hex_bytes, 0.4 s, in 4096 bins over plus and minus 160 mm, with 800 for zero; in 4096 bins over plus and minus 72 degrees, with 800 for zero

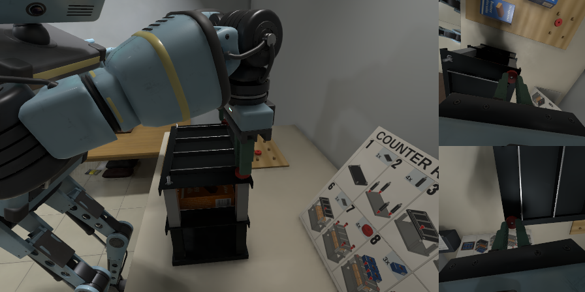R 39 233 354, 0 100 1, -22 -1 98, 17. L 15 233 596, 0 100 1, 99 0 14, 17. Base. Camera 1307, -1 48 88, 100 2 0

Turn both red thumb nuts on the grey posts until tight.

7FD7F98538057F3A41D937FF7FB85C7FD7FBA44D86800800800
